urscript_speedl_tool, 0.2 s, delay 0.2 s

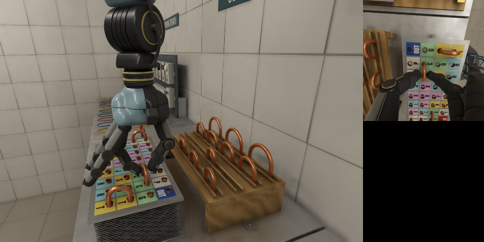R -86 240 407, -1 100 -1, -94 -1 -33, 11, tips 0 -18 176, 30 113 167, 0 17 178, -30 113 167. Camera 382, -1 32 95, 100 2 0

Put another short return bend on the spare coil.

speedl(in_tool([0.001, 0.000, -0.029, 0.00, 0.00, 0.00]), a=5)
rq_move(227)
set_thumb([0.000, 0.000, 0.000])
set_index([0.000, 0.006, -0.010])
set_middle([0.000, 0.000, 0.000])
set_ring([0.000, 0.006, -0.010])
